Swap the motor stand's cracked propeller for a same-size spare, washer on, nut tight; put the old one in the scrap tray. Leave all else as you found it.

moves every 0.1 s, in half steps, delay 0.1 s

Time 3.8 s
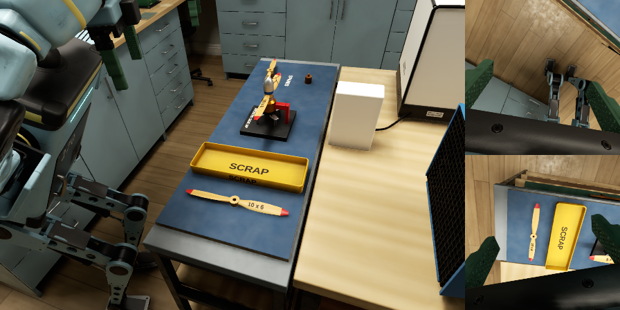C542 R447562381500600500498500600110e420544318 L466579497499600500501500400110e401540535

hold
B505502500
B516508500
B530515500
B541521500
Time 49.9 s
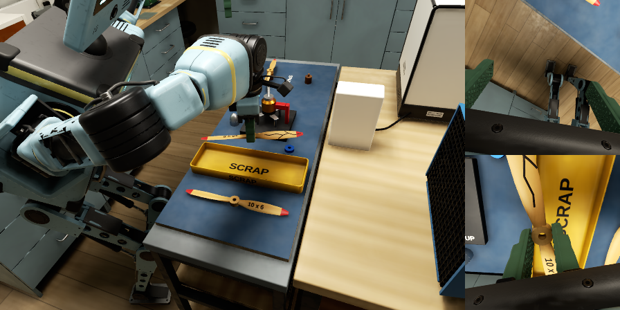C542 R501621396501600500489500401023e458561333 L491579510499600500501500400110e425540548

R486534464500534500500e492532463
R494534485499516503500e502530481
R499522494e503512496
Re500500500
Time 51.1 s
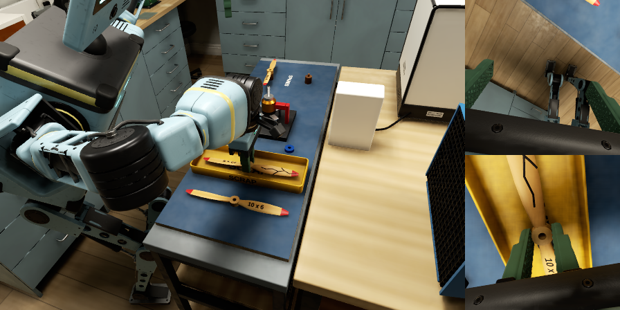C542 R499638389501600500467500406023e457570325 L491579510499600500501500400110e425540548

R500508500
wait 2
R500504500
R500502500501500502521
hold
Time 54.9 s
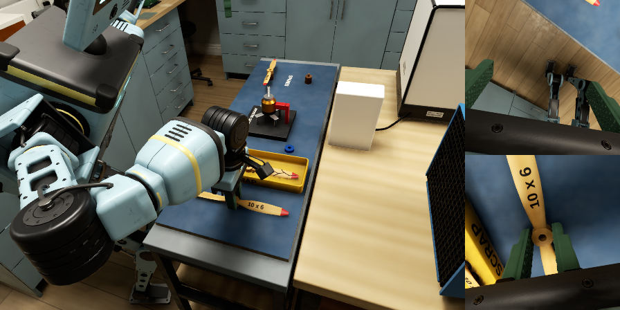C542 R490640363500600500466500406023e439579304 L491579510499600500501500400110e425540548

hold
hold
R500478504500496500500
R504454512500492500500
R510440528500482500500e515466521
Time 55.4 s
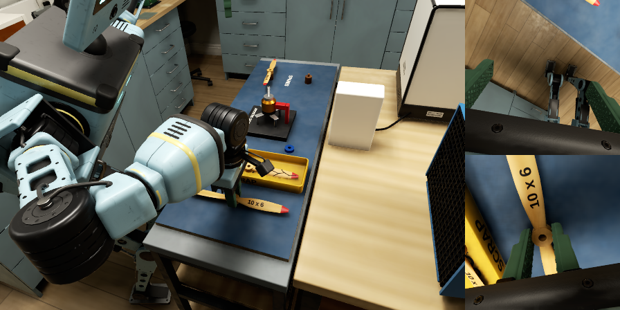C542 R490635364500600500469500405023e440578305 L491579510499600500501500400110e425540548

R518442547500472500500
R523450567500462500500
R531458581500452500500
R532460589500446500500
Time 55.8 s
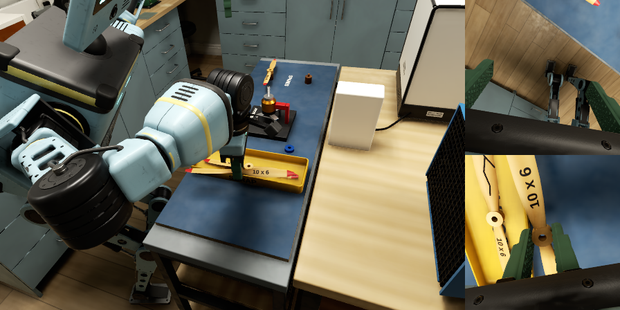C542 R495624377500600500497500400023e449571315 L491579510499600500501500400110e425540548

R533460594500444500500
R534460593499444498500e548474581
R534460593500444500500e542478582
R533460591502444499500e537480584
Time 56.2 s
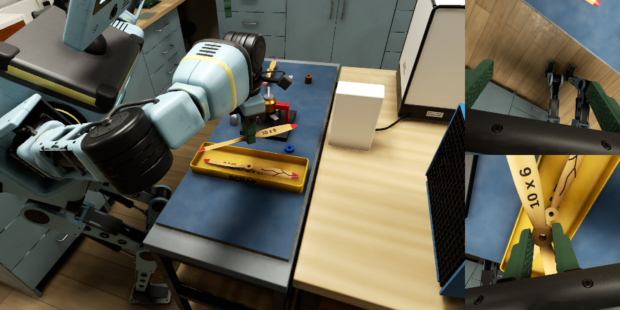C542 R502616396500600499534499406023e458567329 L491579510499600500501500400110e425540548

R532460592502444499500e535486590
R533458594499444498500e532492596
R534460593499444498500e525492602
R533462591500446500500e518494605
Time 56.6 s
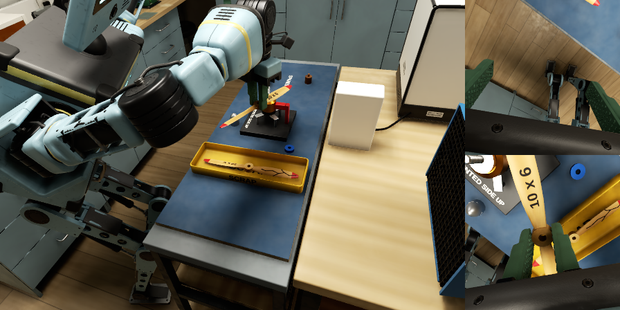C542 R509607416500600500570500429023e466563349 L491579510499600500501500400110e425540548

R532464587500448500500e509494605
R527478574499456498500
R521490559501464497500
R513512534502478499500
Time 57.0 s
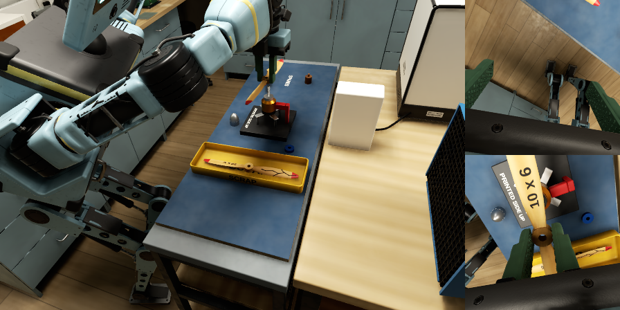C542 R515601434500600499591500459023e469562372 L491579510499600500501500400110e425540548

R507528514500490500500
R504524503
hold
hold
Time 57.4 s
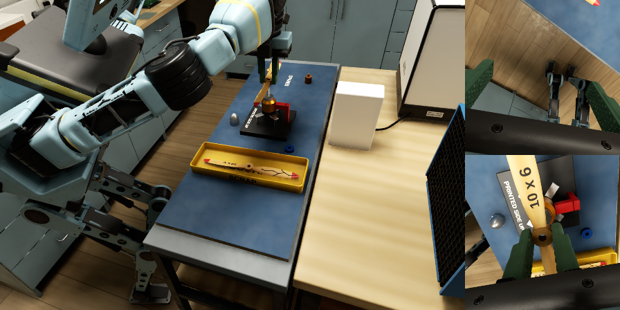C542 R516605437500600500594500466023e470565377 L491579510499600500501500400110e425540548

hold
R500500500
R500504500
R499506503
R499508503
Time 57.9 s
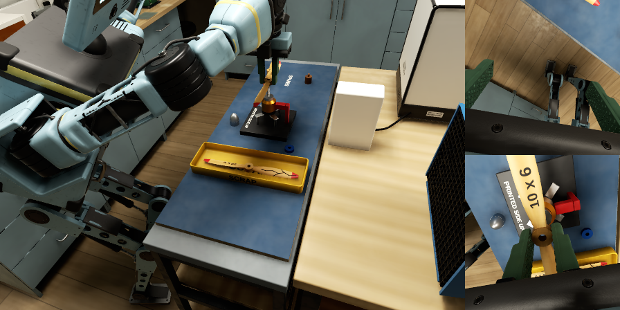C542 R516605437500600500594500466023e470565377 L491579510499600500501500400110e425540548

R500510500
R500512500
R500512500
R500512500
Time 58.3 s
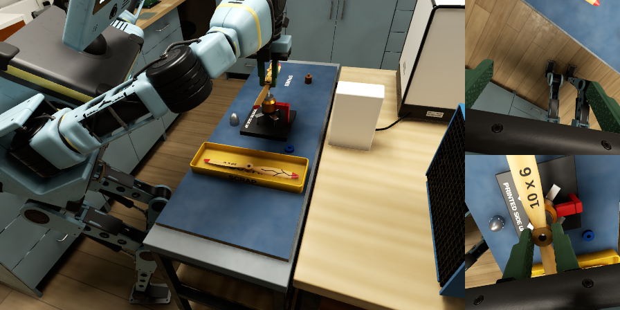C542 R516607438500600500594500466023e470566377 L491579510499600500501500400110e425540548

R500512500
R500512500
R500512500
R500510500
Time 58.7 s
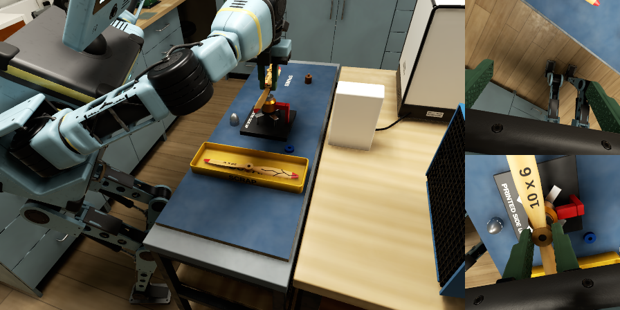C542 R516610438500600500594500466023e471567376 L491579510499600500501500400110e425540548

R500510500
R500512500
R500512500
R500510500
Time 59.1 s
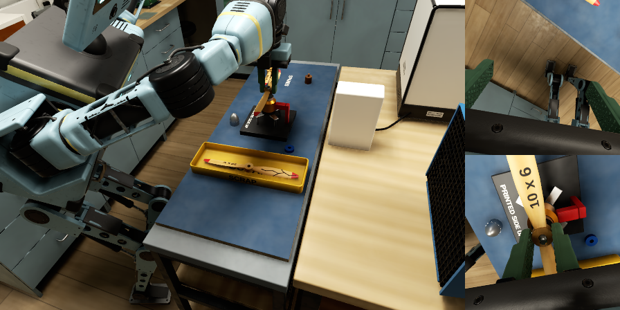C542 R516613438500600500594500466023e471568376 L491579510499600500501500400110e425540548

R500510500
R500512500
R500512500
hold
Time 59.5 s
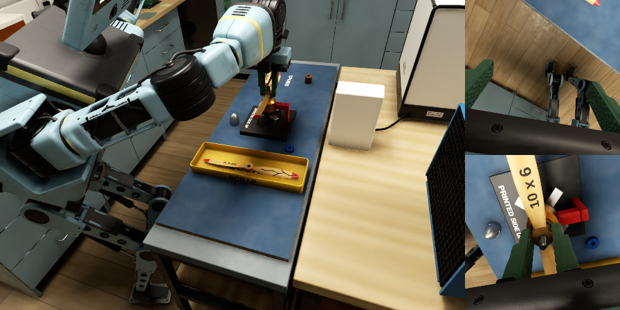C542 R516615438500600500594500466023e472570375 L491579510499600500501500400110e425540548

hold
R500502500500500500521
hold
hold
hold
